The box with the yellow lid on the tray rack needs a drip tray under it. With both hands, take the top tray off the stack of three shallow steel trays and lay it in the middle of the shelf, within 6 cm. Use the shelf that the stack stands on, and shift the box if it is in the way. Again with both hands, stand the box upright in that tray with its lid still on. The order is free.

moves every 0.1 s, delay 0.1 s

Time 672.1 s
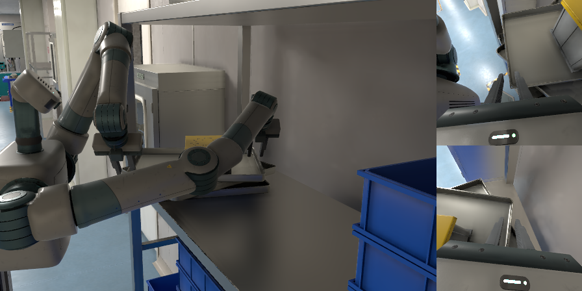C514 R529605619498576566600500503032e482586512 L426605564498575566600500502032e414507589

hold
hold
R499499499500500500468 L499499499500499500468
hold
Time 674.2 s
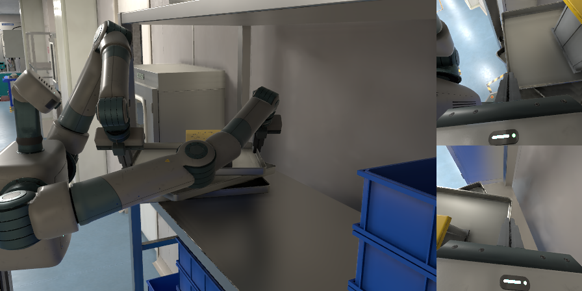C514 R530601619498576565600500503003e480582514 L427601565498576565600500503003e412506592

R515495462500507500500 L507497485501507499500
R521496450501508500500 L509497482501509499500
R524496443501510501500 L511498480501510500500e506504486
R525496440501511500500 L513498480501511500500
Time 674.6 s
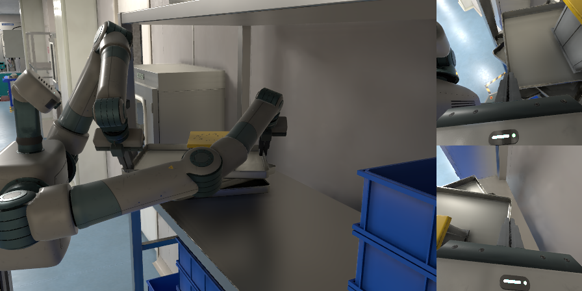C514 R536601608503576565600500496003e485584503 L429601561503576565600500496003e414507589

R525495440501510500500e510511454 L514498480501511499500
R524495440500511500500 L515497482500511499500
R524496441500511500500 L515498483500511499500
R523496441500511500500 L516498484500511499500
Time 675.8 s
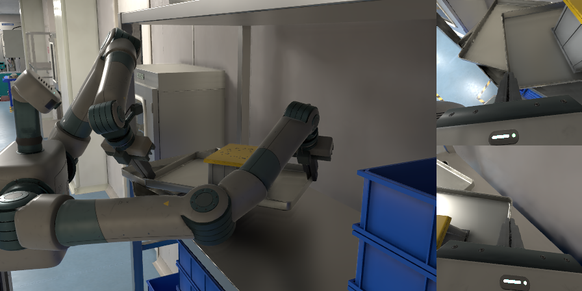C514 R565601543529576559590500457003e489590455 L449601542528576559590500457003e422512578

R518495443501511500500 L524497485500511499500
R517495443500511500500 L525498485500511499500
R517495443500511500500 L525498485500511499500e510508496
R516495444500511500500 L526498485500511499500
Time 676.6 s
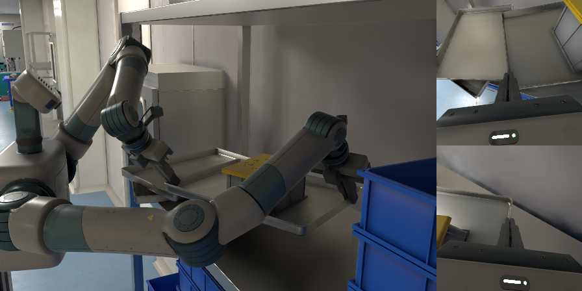C514 R580602501543576549575500434003e484590435 L468601531542576549575501434003e429518576

R513495445500511499500 L530498484500511499500
R512495446500511499500 L530498484500511499500e511511496
R511495447501510499500 L530498484500510499500e511511495
R510498449500510499500 L530502484499510499500e512513495
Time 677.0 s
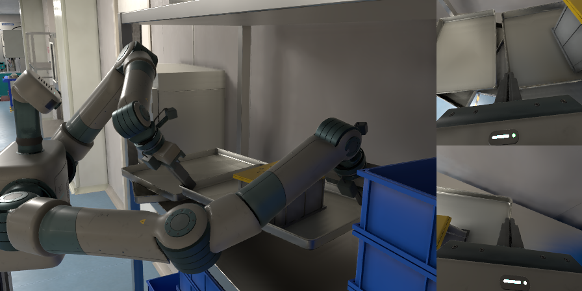C514 R587602480549576543566500425003e481590428 L479601525549576543566501425003e433522576

R509503451500510499500 L529507485499510499500
R509511455501509500500 L529514486500509499500
R508517459501509499500 L527519486500509499500
R507521461501508500500 L525523486500508499500
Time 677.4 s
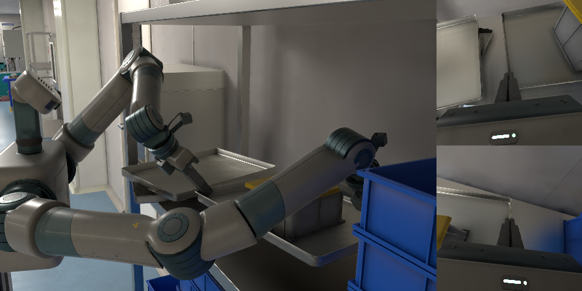C514 R592605461554576536556500417003e479590423 L491604519554576537556500417003e438526575

R505521464500508500500 L523524487499508499500
R503519471500506500500 L519522490499506499500
R501516478500505500500 L514519493500505499500
R499511489 L507514496500503499500e508511492
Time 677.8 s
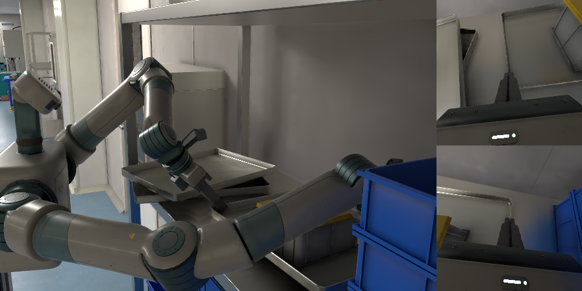C514 R595614447557576531548500412003e477594419 L500614514557576531548500412003e444534573

R497508495 L502509498
R496503500 L499505499
R496501501 L498502500
R497501502500500500500
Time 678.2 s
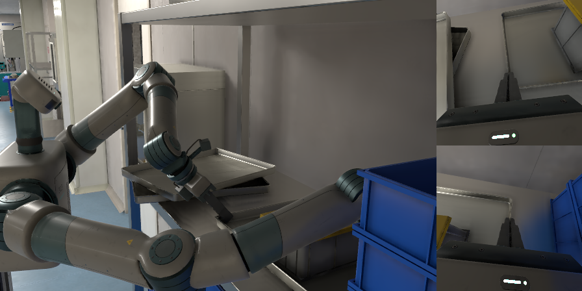C514 R596618444559575530545500411003e476597417 L503618513558576530545500411003e446536571

hold
hold
hold
R498501502500500500515 L499501500500500500515
hold
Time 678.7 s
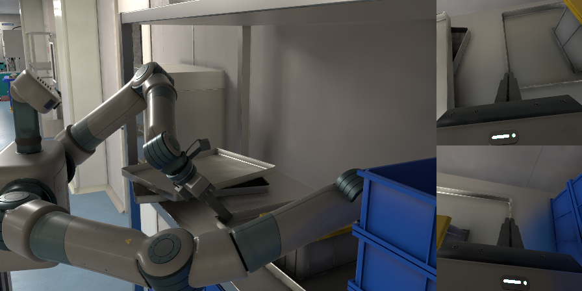C514 R596618443559575530545500411003e476597417 L502618513558576530545500411003e446536571

hold
hold
R497497501 L497497502
R496495501 L497494501
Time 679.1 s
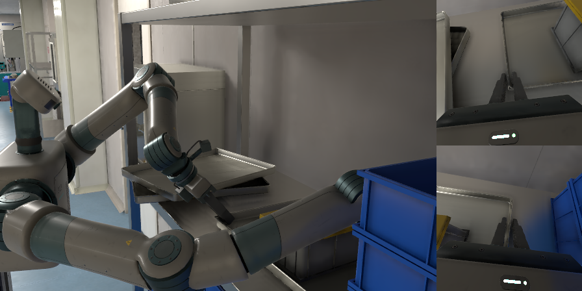C514 R596619444559575530545500411018e476597417 L503619513558576530545500411018e446537571

R495489500 L495489500
R493482499 L494483499
R489475496 L490479498
R485469494 L486476496
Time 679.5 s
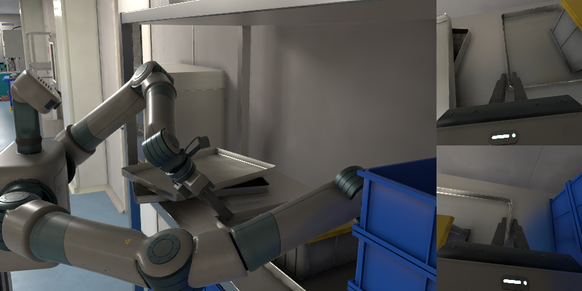C514 R595616443559575530545500411018e475596416 L502616512558575530545500411018e445535571

R479466490 L480477493
R473464486 L475480491e488489492
R468463481 L471485488e487489489
R465462479 L468487487
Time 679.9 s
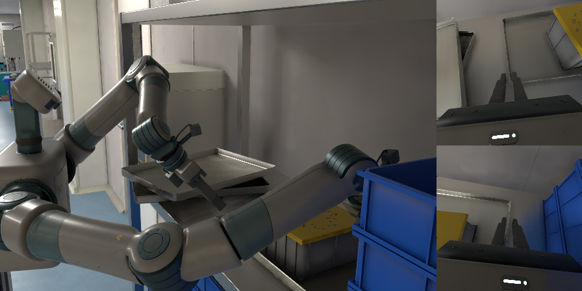C514 R588605439559575529545499411018e472591412 L496608510558576530545500411018e441531570

R463461478 L466489486
R462462478 L466490487e497500489
R464464480 L468490488e505508492
R468468482 L471491489e510513493
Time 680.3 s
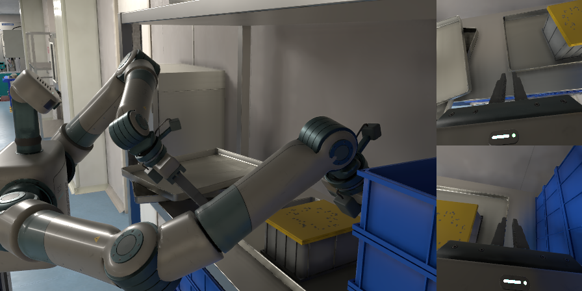C514 R576592431559575529545500411018e465587403 L484604504559575530545500411018e437527566

R474474487500500501540 L477493491500500500540e510514493
R481481490500500501540 L483495494500500500540e509512494
R488488495500500501540 L489497497500500500540e507509496
R494493498500500500540 L495498500500500500540
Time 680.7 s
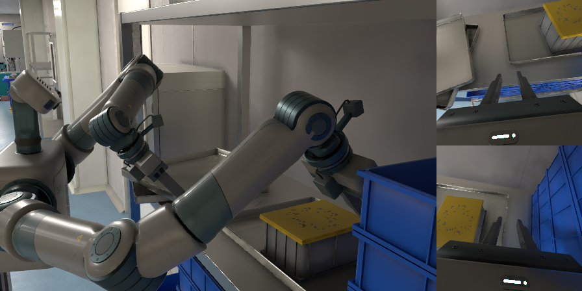C514 R566582425559575530545500411056e460584399 L476601501559575529545500411057e440531564

R497497500500500500540 L498498501500500500540
R498499501500500500534 L498499501500500500533
L498499501
hold
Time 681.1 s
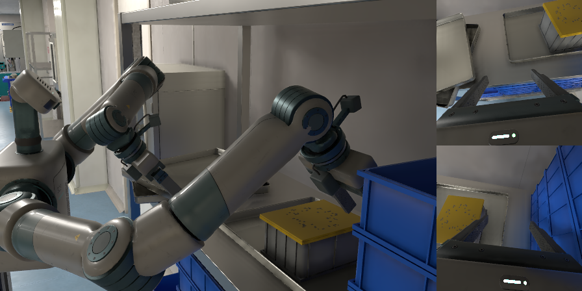C514 R565581424558576530545500411128e460583398 L475601500558576529545500411128e440532564

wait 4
R498498503 L498498502
R498497503
hold
L498499502
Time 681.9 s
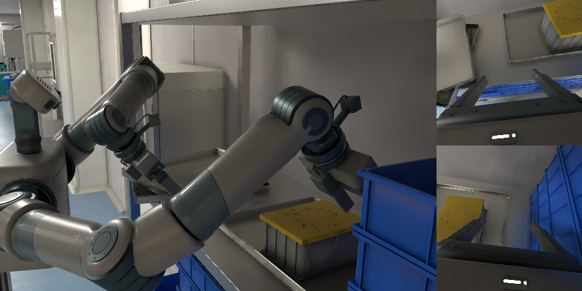C514 R565581424558576530545500411128e460583398 L475601500558576529545500411128e440532564

hold
hold
hold
hold
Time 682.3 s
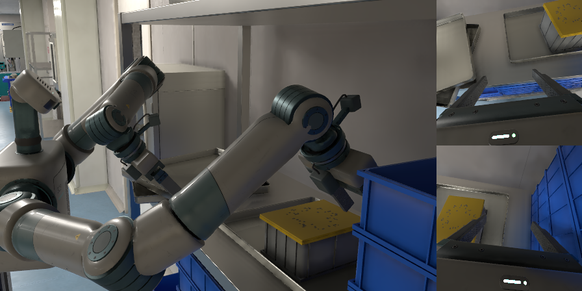C514 R565580425558576530545500411128e460583399 L475601500559576529545500411128e440532564

hold
hold
hold
hold
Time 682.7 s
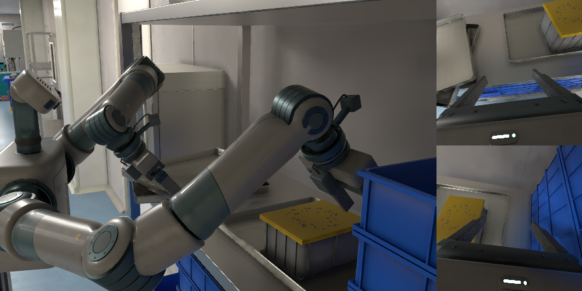C514 R565580425558576530545500411128e460583399 L475601501558576529545500411128e440532564

done
